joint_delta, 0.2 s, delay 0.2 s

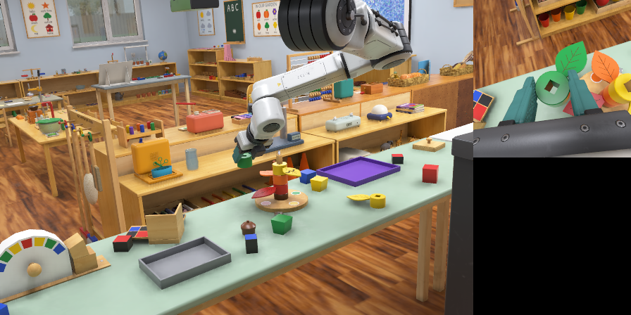R joints 69 80 -115 116 -162 52 80, 834 -100 978, 75 -3 -66, -4 -100 0, 44. Torso joints 565. Base. Camera -352 521 1368, 86 -43 -28, -47 -88 -7

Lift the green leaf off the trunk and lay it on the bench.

R523309539435476452267490 B500500500
